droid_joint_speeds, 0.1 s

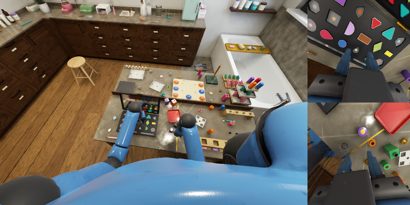R joints 0 -23 135 0 -108 -46, 299 -214 132, 8 0 -100, 72 -69 6, 42. L joints -27 7 97 0 -104 30, 434 33 79, 0 -1 -100, 5 -100 1, 40. Torso joints 802. Base. Camera 98 -12 864, 53 -10 -84, -18 -98 0

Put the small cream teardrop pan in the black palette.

[-0.03, -0.01, 0.01, -0.01, 0.00, 0.03, 0.56, 0.62, -0.23, 0.44, -0.01, -0.17, 0.55, 0.55, 0.000, 0.000, 0.000, 0.00]
